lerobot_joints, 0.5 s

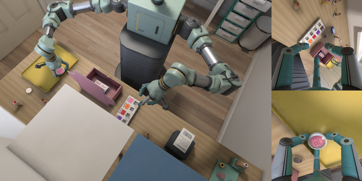R joints 64 64 -60 95 119 -119 -132, 477 -431 19, 0 0 -100, -94 -34 0, 54, tips 0 -33 147, 31 18 147, -31 18 146. L joints 97 47 -72 113 122 -97 -100, 512 141 232, 34 -36 -87, 87 -22 43, 50, tips 0 33 147, 28 -17 147, -28 -16 147. Torso joints 255. Base. Camera 807 165 1035, -37 -9 -92, -40 91 7
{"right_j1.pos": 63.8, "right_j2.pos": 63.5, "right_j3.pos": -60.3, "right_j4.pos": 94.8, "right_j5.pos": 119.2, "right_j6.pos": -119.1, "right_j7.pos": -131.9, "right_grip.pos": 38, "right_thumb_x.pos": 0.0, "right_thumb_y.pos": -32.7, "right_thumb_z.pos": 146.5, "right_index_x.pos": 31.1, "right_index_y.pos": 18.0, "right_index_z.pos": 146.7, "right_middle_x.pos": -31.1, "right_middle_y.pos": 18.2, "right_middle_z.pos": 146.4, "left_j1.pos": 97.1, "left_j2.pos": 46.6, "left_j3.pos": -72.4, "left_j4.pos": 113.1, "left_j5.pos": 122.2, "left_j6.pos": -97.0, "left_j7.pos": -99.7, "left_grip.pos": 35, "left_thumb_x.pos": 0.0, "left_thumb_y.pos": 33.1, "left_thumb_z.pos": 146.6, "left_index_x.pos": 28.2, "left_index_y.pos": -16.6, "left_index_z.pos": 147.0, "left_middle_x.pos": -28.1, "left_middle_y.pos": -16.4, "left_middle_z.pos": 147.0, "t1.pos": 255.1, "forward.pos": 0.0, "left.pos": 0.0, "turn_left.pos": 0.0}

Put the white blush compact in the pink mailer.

{"right_j1.pos": 69.7, "right_j2.pos": 64.2, "right_j3.pos": -61.9, "right_j4.pos": 95.3, "right_j5.pos": 125.5, "right_j6.pos": -124.7, "right_j7.pos": -128.0, "right_grip.pos": 25, "right_thumb_x.pos": 0.0, "right_thumb_y.pos": -22.4, "right_thumb_z.pos": 143.4, "right_index_x.pos": 15.6, "right_index_y.pos": 8.7, "right_index_z.pos": 141.6, "right_middle_x.pos": -15.7, "right_middle_y.pos": 9.1, "right_middle_z.pos": 141.6, "left_j1.pos": 97.0, "left_j2.pos": 46.6, "left_j3.pos": -72.3, "left_j4.pos": 113.1, "left_j5.pos": 122.2, "left_j6.pos": -97.0, "left_j7.pos": -99.8, "left_grip.pos": 35, "left_thumb_x.pos": 0.0, "left_thumb_y.pos": 32.8, "left_thumb_z.pos": 146.9, "left_index_x.pos": 28.4, "left_index_y.pos": -16.7, "left_index_z.pos": 147.1, "left_middle_x.pos": -28.4, "left_middle_y.pos": -16.5, "left_middle_z.pos": 147.1, "t1.pos": 255.1, "forward.pos": 0.0, "left.pos": 0.0, "turn_left.pos": 0.0}
